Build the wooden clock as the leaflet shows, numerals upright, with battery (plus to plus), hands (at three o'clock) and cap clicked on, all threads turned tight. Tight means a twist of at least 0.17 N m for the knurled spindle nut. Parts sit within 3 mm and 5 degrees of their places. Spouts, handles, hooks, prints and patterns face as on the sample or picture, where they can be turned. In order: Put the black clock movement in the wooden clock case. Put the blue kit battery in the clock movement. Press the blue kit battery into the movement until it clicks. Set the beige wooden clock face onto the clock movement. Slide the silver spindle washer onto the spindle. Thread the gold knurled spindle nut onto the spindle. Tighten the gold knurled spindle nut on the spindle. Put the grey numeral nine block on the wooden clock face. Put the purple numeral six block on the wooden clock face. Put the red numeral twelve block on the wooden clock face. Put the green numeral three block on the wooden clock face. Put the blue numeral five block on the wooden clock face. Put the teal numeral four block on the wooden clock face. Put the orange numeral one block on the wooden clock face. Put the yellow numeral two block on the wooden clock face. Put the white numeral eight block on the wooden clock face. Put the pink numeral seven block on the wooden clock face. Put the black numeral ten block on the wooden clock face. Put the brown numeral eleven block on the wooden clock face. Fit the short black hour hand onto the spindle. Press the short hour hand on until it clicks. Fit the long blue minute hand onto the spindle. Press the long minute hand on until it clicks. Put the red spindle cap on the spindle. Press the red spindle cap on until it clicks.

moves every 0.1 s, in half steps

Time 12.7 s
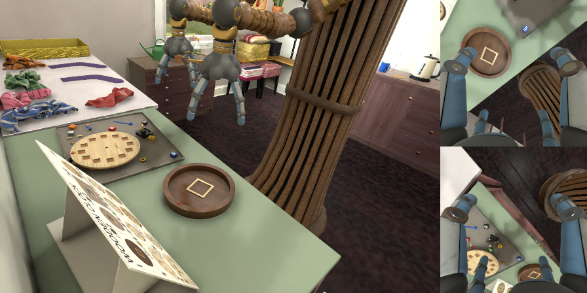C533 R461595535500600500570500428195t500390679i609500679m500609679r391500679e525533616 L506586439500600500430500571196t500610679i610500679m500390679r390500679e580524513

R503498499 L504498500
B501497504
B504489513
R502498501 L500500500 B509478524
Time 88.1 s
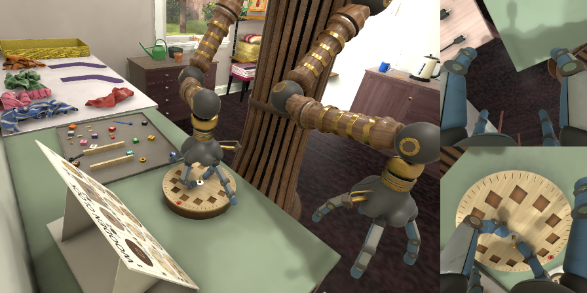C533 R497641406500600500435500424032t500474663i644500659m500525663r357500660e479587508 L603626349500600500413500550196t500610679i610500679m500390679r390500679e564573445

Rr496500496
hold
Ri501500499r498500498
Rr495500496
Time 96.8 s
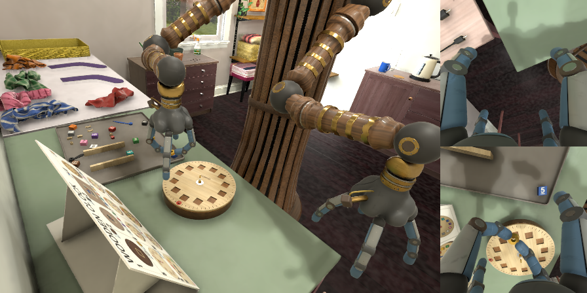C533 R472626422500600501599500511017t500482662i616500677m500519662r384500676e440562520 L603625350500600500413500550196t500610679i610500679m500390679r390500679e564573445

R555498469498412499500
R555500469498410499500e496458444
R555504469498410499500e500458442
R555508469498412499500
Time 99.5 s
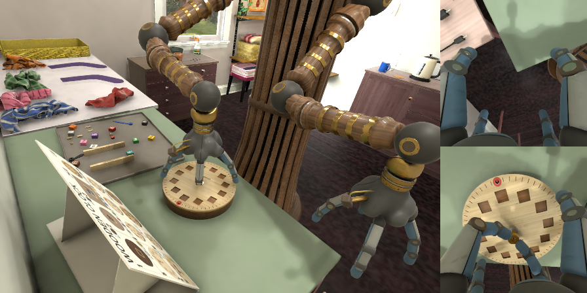C533 R497636406501600500501500600018t500481662i621500675m500519663r380500675e444548495 L603626349500600500413500550196t500610679i610500679m500390679r390500679e564573445

R499520502i509500495r491500495
R502514501i508500495m500497498r491500495
R502508501t500502499i507500496r492500495
Ri506500496r494500496
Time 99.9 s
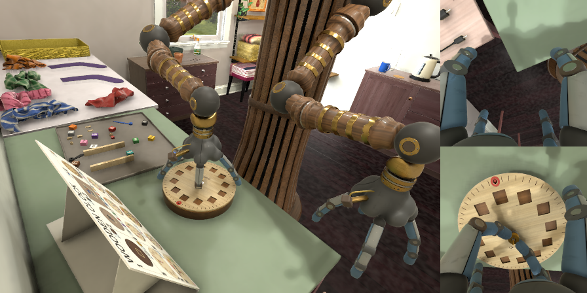C533 R497639406500600500501500600018t500481663i631500669m500519663r370500669e445550495 L603626349500600500413500550196t500610679i610500679m500390679r390500679e564573445

R502500501i504500497r496500497
Ri503500498r497500498
Ri503500498r497500498
Rm501498499
R500502503t500501499i502500498r497500498
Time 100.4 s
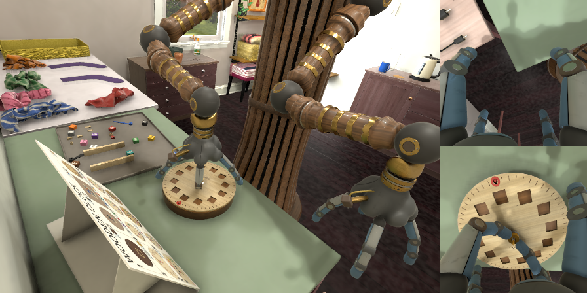C533 R497639406500600500501500600018t500481663i635500666m500519663r365500666e446550495 L603626349500600500413500550196t500610679i610500679m500390679r390500679e564573445

R500506503500506500500i503500498m500498499r497500498
R500504503500528500500i503500498r497500498e507508498
R500500503500552500500i503500498r497500498
R499498502499576502500
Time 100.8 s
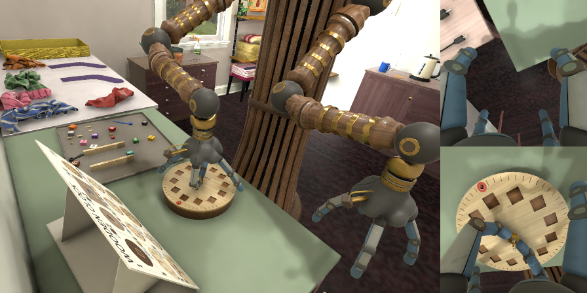C533 R497640406500600500530500595019t500481663i638500664m500519664r362500664e446552496 L603626349500600500413500550196t500610679i610500679m500390679r390500679e564573445

R500500500500592503500i502500498m500499499r498500498
R500500503502598501500
R500498503500600500500i502500499r498500499
R500498503500602500500e526538512
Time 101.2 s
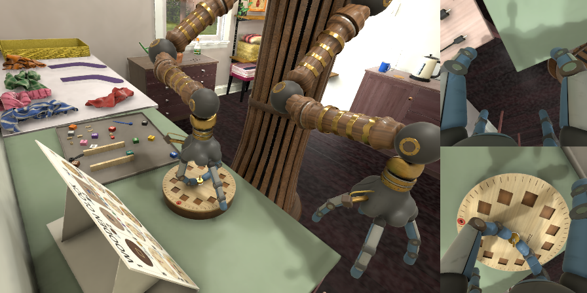C533 R497640406501600500588499548019t500481663i641500662m500520664r359500662e451562500 L603626349500600500413500550196t500610679i610500679m500390679r390500679e564573445

R502500504500602500500
R503500502499602502500i501500499r499500499
R502500501500602503500i502500498
R502500501502600501500
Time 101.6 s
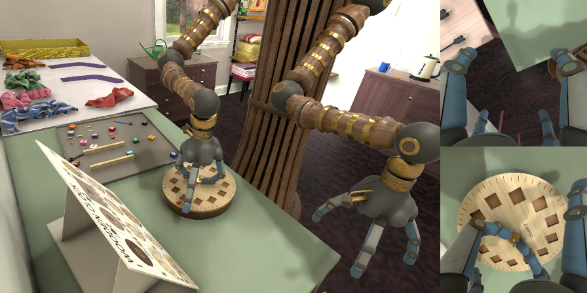C533 R497640406500600500595500470019t500481663i640500663m501520664r360500663e459571503 L603626350500600500413500550196t500610679i610500679m500390679r390500679e564573445

R500500503500602500500e537534508
R500498503499602502500r497500497
R503498502499602502500
R503500502500602500500m498497498
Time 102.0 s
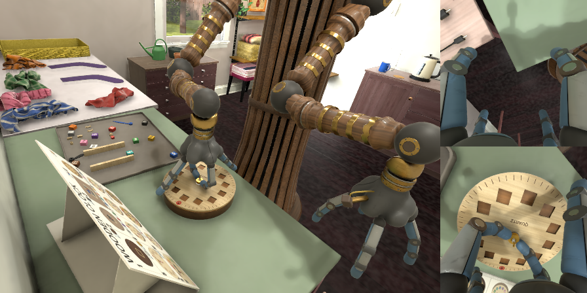C533 R497640406500600500545500411019t500481663i640500663m501520664r361500664e468580506 L603626349500600500413500550196t500610679i610500679m500390679r390500679e564573445

R500500503500602500500e539526502
R502500501502602501500
R502500501502600501500
R500500503499600502500
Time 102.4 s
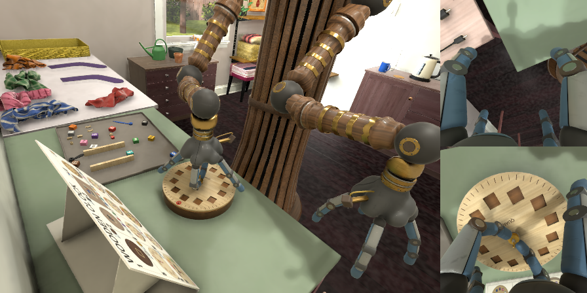C533 R497640406501600501467501405019t500481662i640500663m500520663r361500664e478586507 L603626349500600500413500550196t500610679i610500679m500390679r390500679e564573445

R500498503499602502500e536518503
R502498501499602502500
R502500501499602502500
R500500503500602500500e531512496
